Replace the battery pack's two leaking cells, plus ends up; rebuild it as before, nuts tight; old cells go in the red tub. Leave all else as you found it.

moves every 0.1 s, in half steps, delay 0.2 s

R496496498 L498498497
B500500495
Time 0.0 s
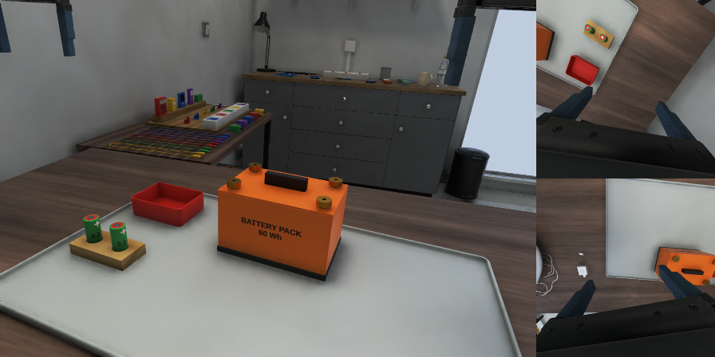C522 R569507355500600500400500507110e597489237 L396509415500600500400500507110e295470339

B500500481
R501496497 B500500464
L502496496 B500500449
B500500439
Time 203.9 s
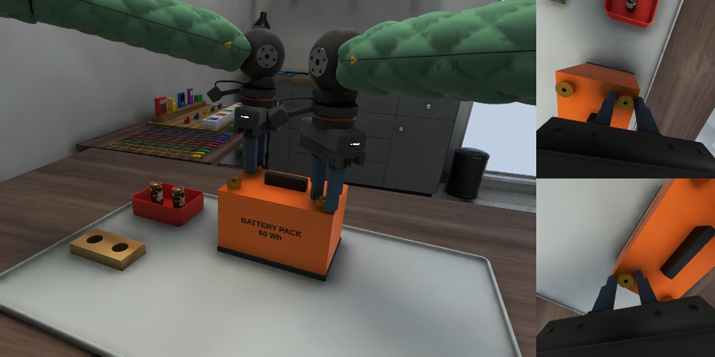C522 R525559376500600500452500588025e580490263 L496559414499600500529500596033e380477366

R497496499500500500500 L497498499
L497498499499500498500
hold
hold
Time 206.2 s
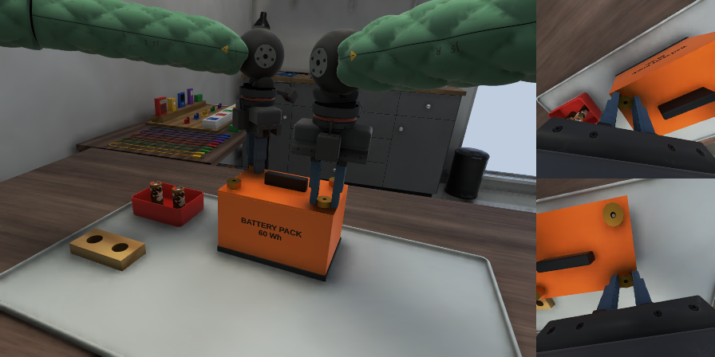C522 R525559377500600501591500459023e577479263 L496559413500600500535500406023e376490370

R494498496498616501500e484488518 L497498499500616500500e518526500
R494498496500614500500 L497498499500614500500
R494498496500614500500 L497498499501616502500
R495498498500606500510e484488517 L497498499501606502510
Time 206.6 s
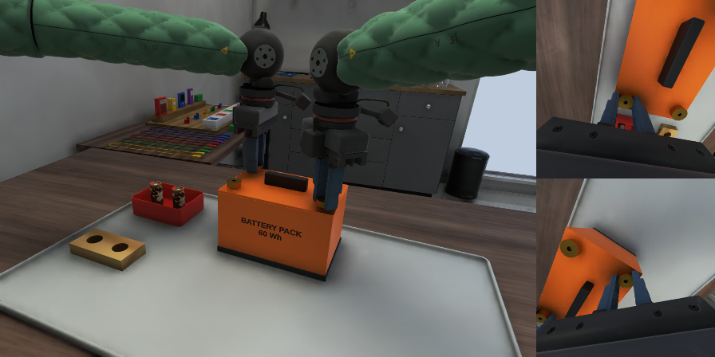C522 R525559376500600500532500405023e576474263 L496559413500600500455500411023e376493370

R495498498500572500500 L497498499500572500500
R495496498500522500500 L497498499500522500500
R496498497500460500500 L497498499500460500500
R499498498500412500500 L498496496500412500500
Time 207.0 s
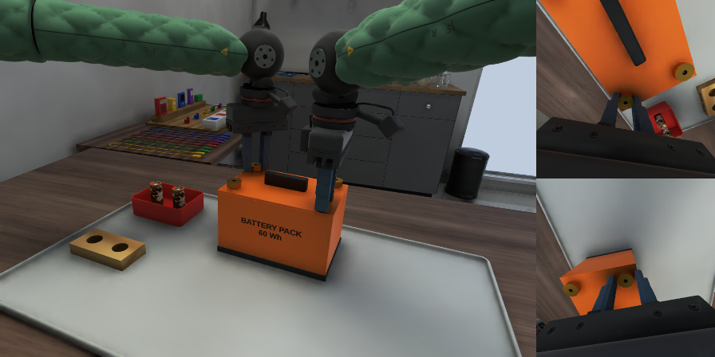C522 R525559376501600500462500408033e573470263 L496559414500600501407500462026e376495371

R499498498500390500500e504536514 L498496496500392500500e521496497
R497496499500388500500 L499496498500388500500
R496496500500386500500 L497496499502386499500
R497496499500388500500e501534517 L496496500502386499500
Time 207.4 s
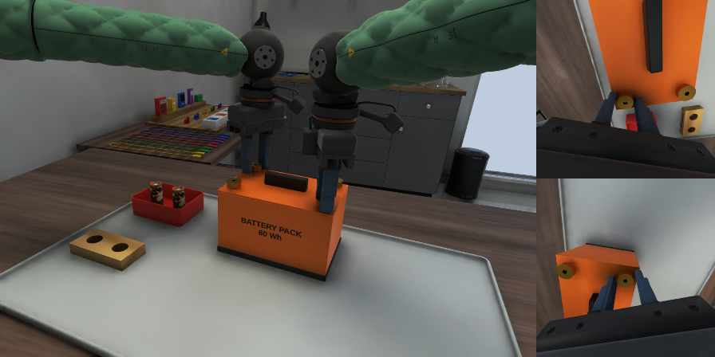C522 R525559376500600500511500401033e575473263 L496560413500600500437500422033e376494370

R497496499500386500500 L497496499500386500500
R497496499500388500500 L497496499499388498500
R497498499500386500500e501530515 L498498496501386497500e520496495
R496498497500388500500 L497498499502388499500
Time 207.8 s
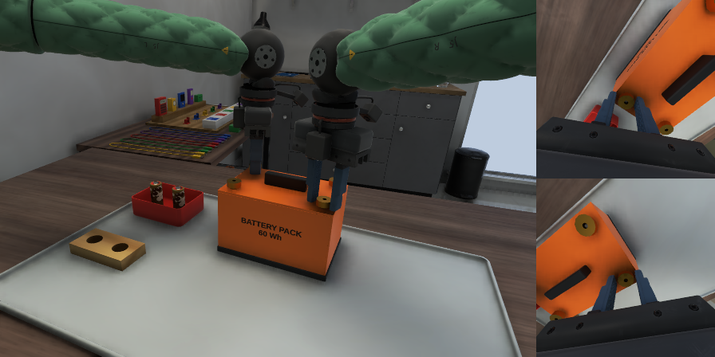C522 R525559376500600500574500433033e577478263 L496559414499600501505501400033e377491370

R496496497500386500500 L497496499500386500500
R499496498500384500500e500528513 L497496499500384500500
R498498501500386500500 L497496499500386500500
R497496499500384500500 L496496497502386499500
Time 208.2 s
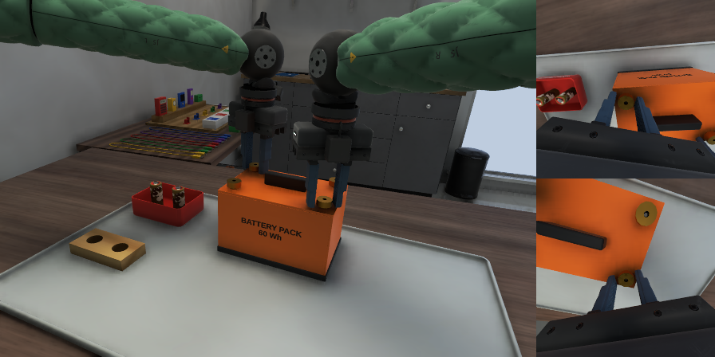C522 R525559376500600500598500521033e579483263 L496560414500600500584500445033e377487369

R496496497500386500500e498528514 L496496497502386499500
R497496499500388500500 L499496498500386500500e525494492
R497496499500388500500 L497496499499386498500
R499498498500388500500e497522512 L497496499500388500500
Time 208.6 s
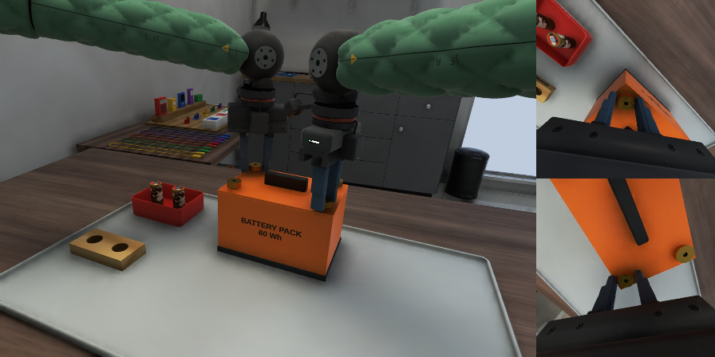C522 R525559376500600500550500587033e580486263 L496560413500600501597500525033e378483368

R497498499500386500500 L497498499500386500500
R497496499500394500481 L497496499500394500481
R497498499500428500500 L497496499500430500500
R497496499500478500500 L497496499502478499500
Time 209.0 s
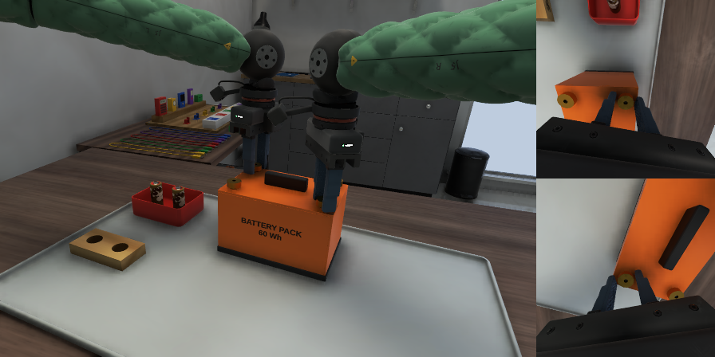C522 R525559376500600500480500598033e580489263 L496560413500600500556500583033e380479367

R497496499500538500500e491496513 L496498497500538500500
R497496499499588498500 L497498499500588500500
R497496499499610498500 L497498499500610500500e512536507
R497496499500614500500 L497498499500614500500
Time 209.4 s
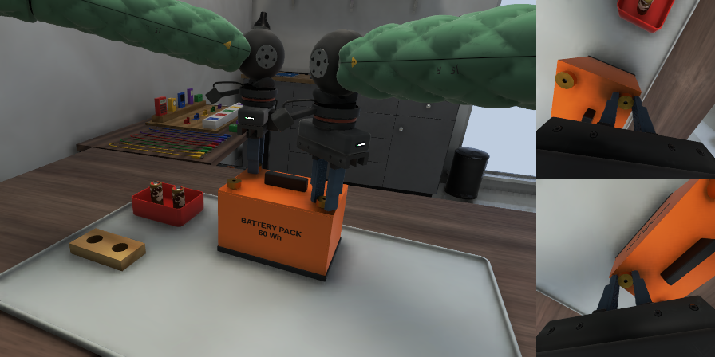C522 R525559376500600500453500588023e580490263 L496559413500600500529500596024e380477366

R497496499502614499500 L497498499500616500500
R496496497502614499500e489492514 L497498499500614500500
R496496497502614499500 L497498499500614500500
R496496497500612500500 L497498499500612500500
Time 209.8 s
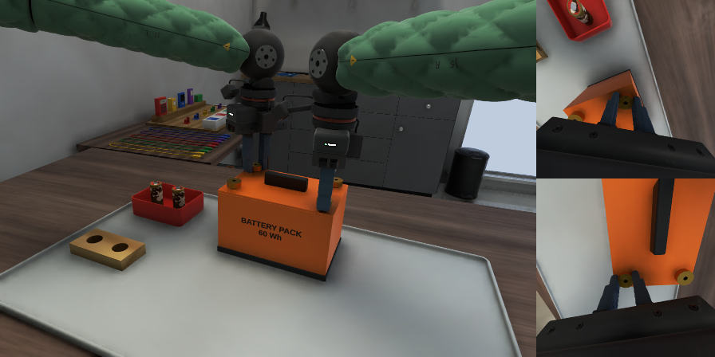C522 R525559376500600500531500595023e580487263 L496559413500600501590500545023e378482368

R496496497500614500500e489492514 L497498499500614500500
R496496497500612500500 L497498499498612501500
R496496497500602500500 L497498499501602502500
R496496497500590500500 L497498499500590500500e519526502
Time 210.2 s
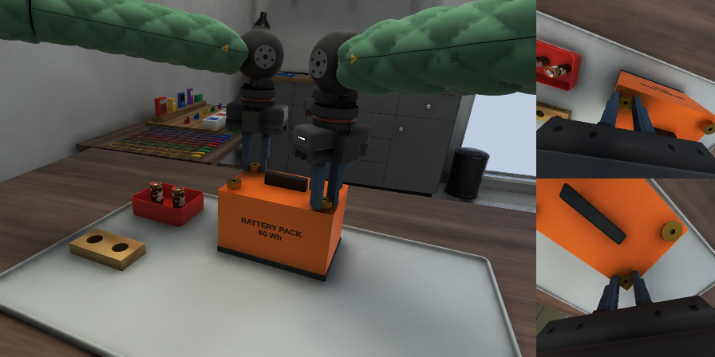C522 R525559376500600500591500541023e579484263 L496559414500600501593500464023e377487369

R496496497499582498500 L497498499500582500500
R496496497499582498500e487490515 L497498499500582500500
R496496497500582500500 L497498499500582500500
R496496497499582498500 L497498499500582500500
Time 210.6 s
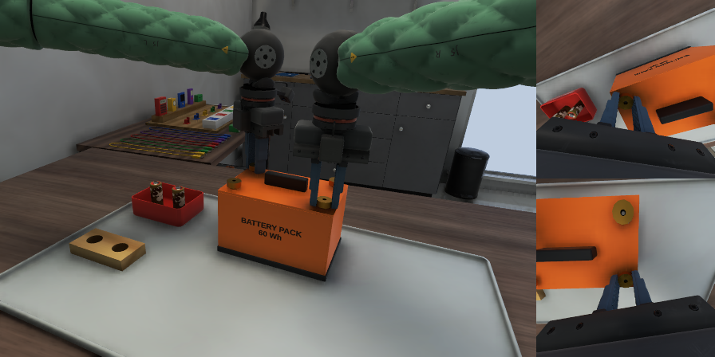C522 R525559376500600500597500474023e578481263 L496560413500600500549500413023e377489370

R496496497499582498500 L497498499500582500500
R495496498500582500500e487492515 L497498499501582502500
R495496498500580500500 L497498499501580502500
R496496497500578500500 L497498499500576500500
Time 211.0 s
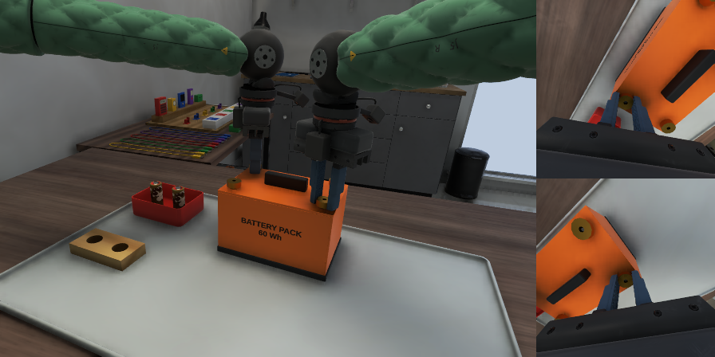C522 R525559376500600500570500429023e577478263 L496560413500600500499500400023e376492370

R497496499500478500500 L497496499500478500500
hold
hold
hold
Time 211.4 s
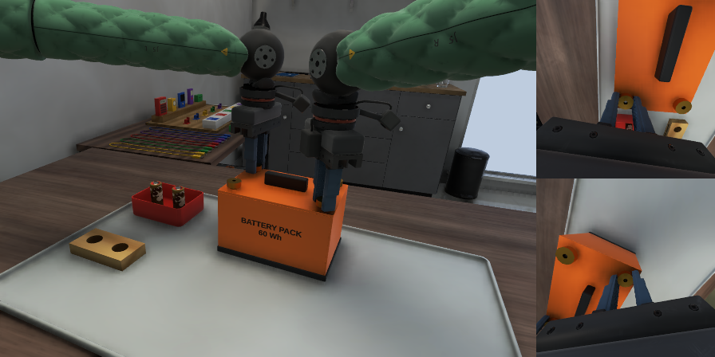C522 R525559376500600500537500407023e576476263 L496560413500600500459500409023e376494370

hold
L497496499499524498500
L497496499499548498500
L497496499499560498500
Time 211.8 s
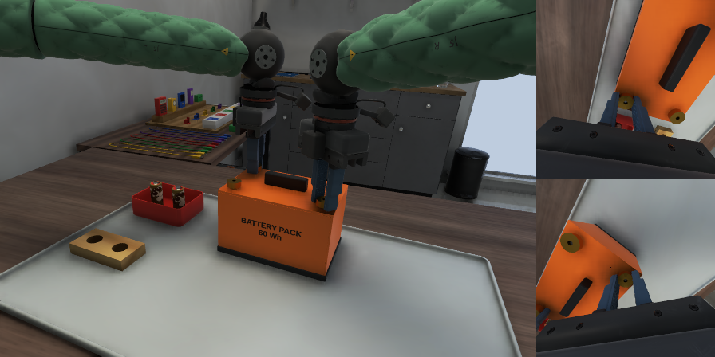C522 R525559376500600500549500413023e576477263 L496560413499600500472500404023e376493370

L497496499500560500500
L497496499500548500500
R497496499500500500500 L496496497500488500500
hold
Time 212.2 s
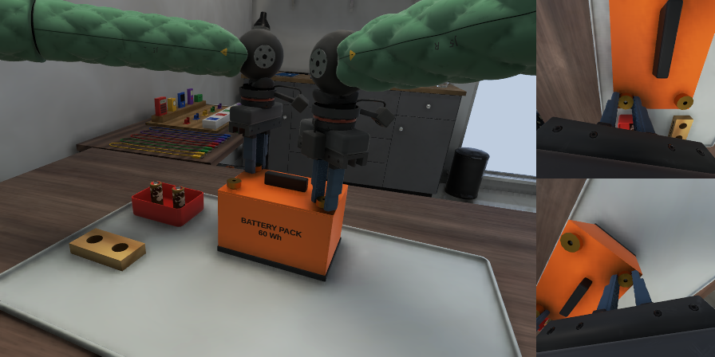C522 R525559376500600500549500413023e576477263 L496560413500600500443500418023e376495371

hold
hold
hold
R497496499502500499522 L497496499500498500522
R497492499 L497492499
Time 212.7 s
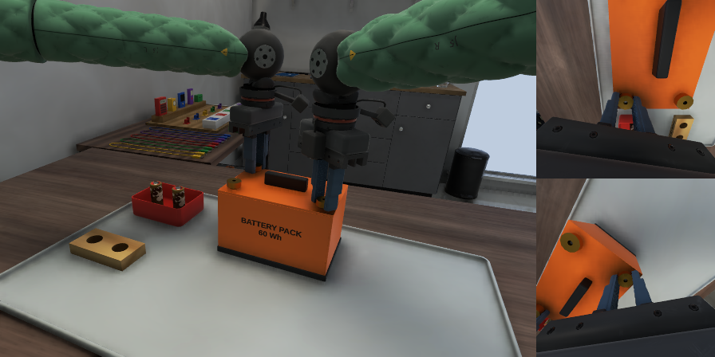C522 R525559376500600500549500413023e576477263 L496560413500600500442500418023e376495371

R499474498 L497474499
R501450497 L493448499
R510428493 L486428502
R521416488 L470416507
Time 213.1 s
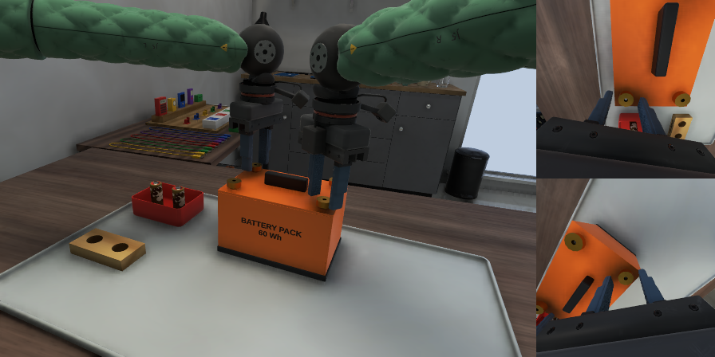C522 R525556376500600500549500413045e577476262 L496556414500600500443500418045e376494371

R543420479 L450422517
R559434474e511488473 L436434524
R565448474 L431450526
R557460475 L437460521e471488500
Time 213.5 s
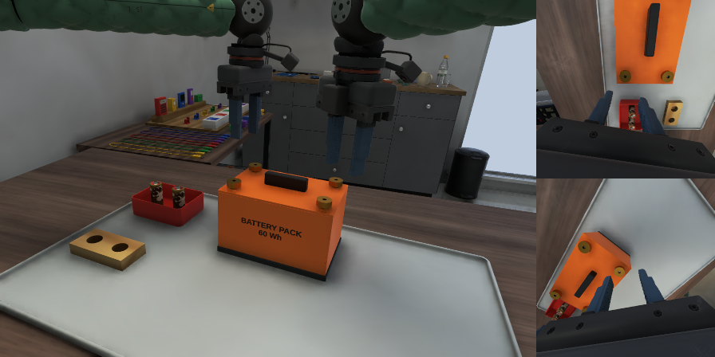C522 R532540373500600501549501413045e578471257 L488541416500600500443500418045e371487370

R548468480 L447468519
R536474483 L460474514
R522484490 L475486508
R505492496
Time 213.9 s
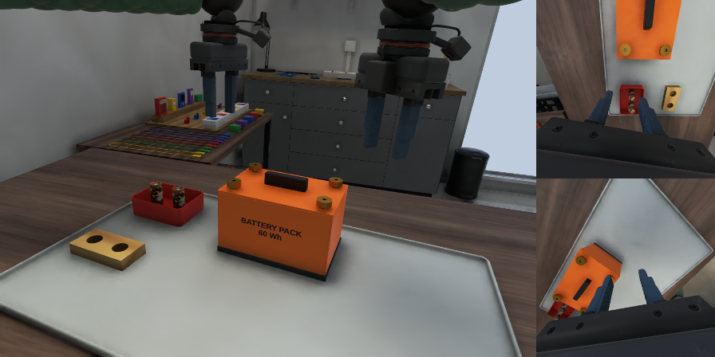C522 R544533369500600500549500413045e582469248 L477533421500600500443500418045e360483370

hold
hold
hold
hold
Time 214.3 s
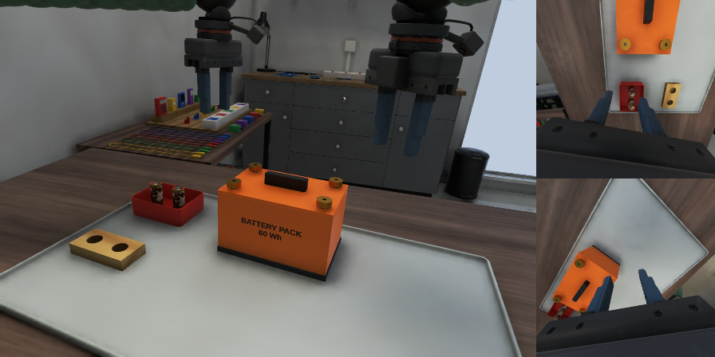C522 R546532368500600500549500413045e583469246 L475532422500600500443500418045e358482370

hold
hold
hold
hold
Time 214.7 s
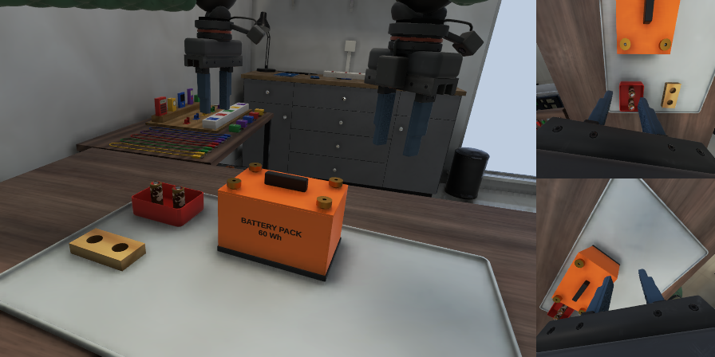C522 R546532368500600500549500413045e583469246 L475532422500600500443500418045e358482370

hold
hold
hold
hold
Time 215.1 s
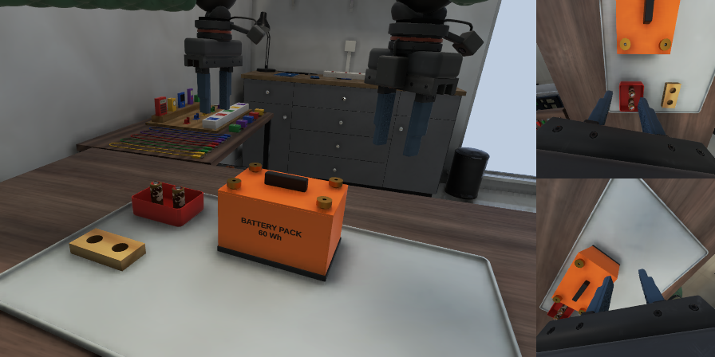C522 R546532368500600500549500413045e583469246 L475532422500600500443500418045e358482370

done
